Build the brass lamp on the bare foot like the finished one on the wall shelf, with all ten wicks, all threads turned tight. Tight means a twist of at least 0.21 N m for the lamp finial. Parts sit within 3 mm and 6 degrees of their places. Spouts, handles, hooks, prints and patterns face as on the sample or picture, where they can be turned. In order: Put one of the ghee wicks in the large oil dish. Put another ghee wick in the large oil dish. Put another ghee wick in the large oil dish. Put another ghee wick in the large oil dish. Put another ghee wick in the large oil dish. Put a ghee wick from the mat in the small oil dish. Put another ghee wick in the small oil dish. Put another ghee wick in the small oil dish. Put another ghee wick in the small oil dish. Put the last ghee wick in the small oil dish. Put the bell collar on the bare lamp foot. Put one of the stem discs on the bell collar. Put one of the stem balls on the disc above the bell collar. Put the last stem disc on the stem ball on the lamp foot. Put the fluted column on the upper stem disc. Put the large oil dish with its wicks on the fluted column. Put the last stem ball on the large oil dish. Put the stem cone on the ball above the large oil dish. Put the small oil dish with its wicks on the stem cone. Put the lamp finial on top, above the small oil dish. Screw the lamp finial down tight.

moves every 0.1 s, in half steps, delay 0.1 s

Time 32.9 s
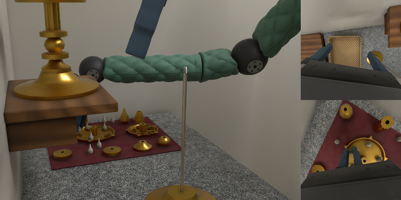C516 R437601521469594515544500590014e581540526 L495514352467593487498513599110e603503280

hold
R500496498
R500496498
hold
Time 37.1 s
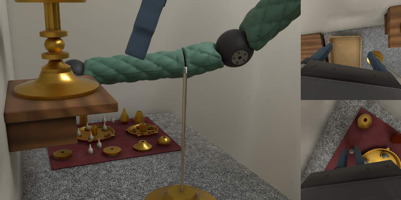C516 R423604516469594514541500591021e566532516 L495514352467593487498513599110e603503280

hold
R502496499
R502496499
R502496499500500500491
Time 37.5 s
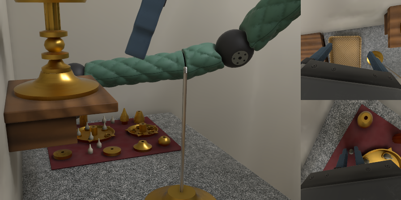C516 R423606516469594514541500591021e566532516 L495514352467593487498513599110e603503280

hold
hold
hold
R504492499
R510478501
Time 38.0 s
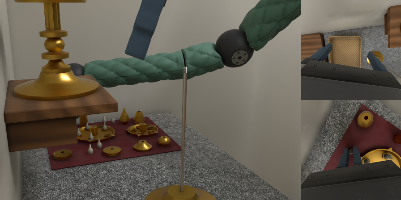C516 R423606516469594514541500591014e566532516 L495514352467593487498513599110e603503280

R520460501e503498513
R542444504
R566440508
R588454510
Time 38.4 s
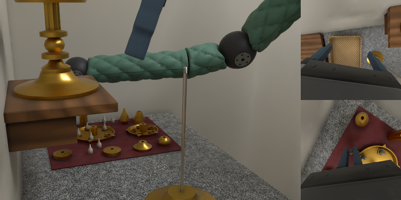C516 R427600517469594514541500591014e571534521 L495514352467593487498513599110e603503280

R598474512
R600500511
R598520510
R582532509
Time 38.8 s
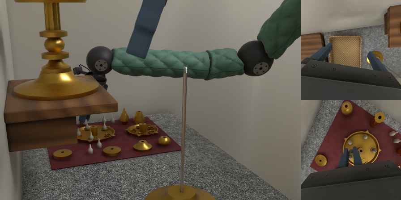C516 R446594519469594514541500591014e589543531 L495514352467593487498513599110e603503280

R564532508
R544522505
R530514503
R515504500
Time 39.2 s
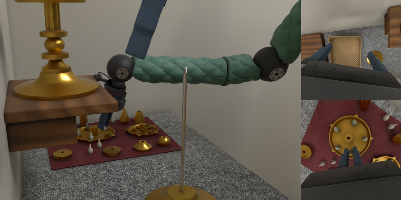C516 R459600521469594514541500591014e602548536 L495514352467593487498513599110e603503280

hold
hold
hold
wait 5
R504504499
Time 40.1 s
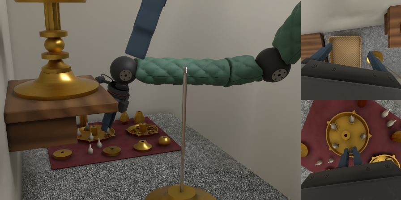C516 R461601521469594514541500591014e603548536 L495514352467593487498513599110e603503280

R506512500
R506516500
R504510499
R502504499
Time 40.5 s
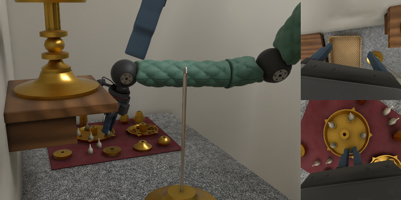C516 R462604521469594514541500591014e604549536 L495514352467593487498513599110e603503280

hold
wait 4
R502494500
hold
hold
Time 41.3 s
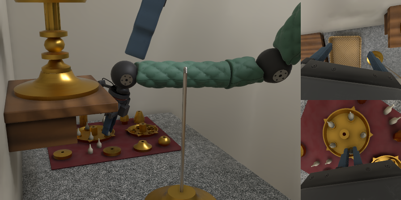C516 R462605521469594514541500591014e604549536 L495514352467593487498513599110e603503280

hold
R504496499500500500507
hold
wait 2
R500486498
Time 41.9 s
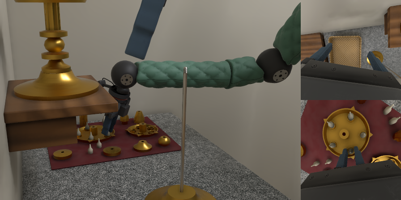C516 R462605521469594514541500591021e604549536 L495514352467593487498513599110e603503280

R501470496
R498454485
R492446465
R485454438502498500500
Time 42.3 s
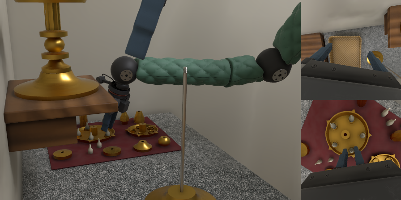C516 R461600520469594514541500591021e604549536 L495514352467593487498513599110e603503280

R479480418
R476500407e453500443
R477508414
R480508425
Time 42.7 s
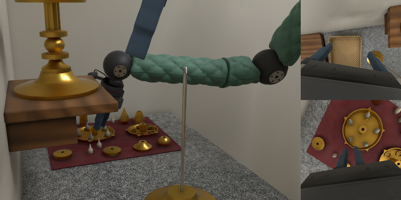C516 R457596505469594514541499591021e597549528 L495514352467593487498513599110e603504280

R483506436
R488504450
R493502469
R497500481
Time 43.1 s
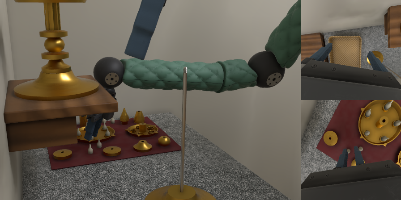C516 R453598492469594515541499591021e592549520 L495514352467593487498513599110e603504280

hold
hold
hold
hold
hold
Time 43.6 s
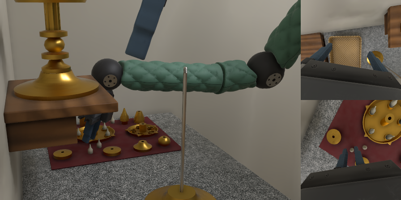C516 R452598489469594514541499591021e591549518 L495514352467593487498513599110e603504280

R504498501
hold
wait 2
R502516500
R502532500
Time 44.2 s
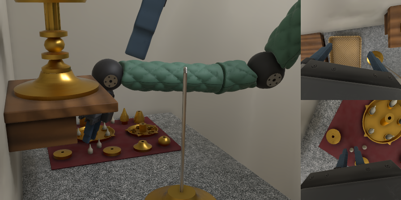C516 R452598489469594514541499591021e592549518 L495514352467593487498513599110e603504280

R502536500
R502526500
R502512499
R502504499
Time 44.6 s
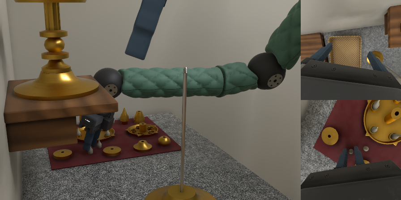C516 R452605489469594514541499591021e592550517 L495514352467593487498513599110e603504280

hold
R502496500
R502496500500498502491
hold
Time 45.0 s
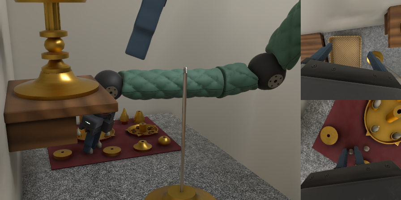C516 R452606489469594514541499591021e592550516 L495514352467593487498513599110e603504280

R502496500500500500500
hold
R502494500
R505478503
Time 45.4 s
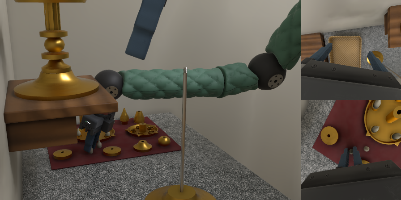C516 R452606489469594514540500592014e592550517 L495514352467593487498513599110e603504280

R512462509
R530456526500498500500
R552462548498496500500
R570480567500494500500
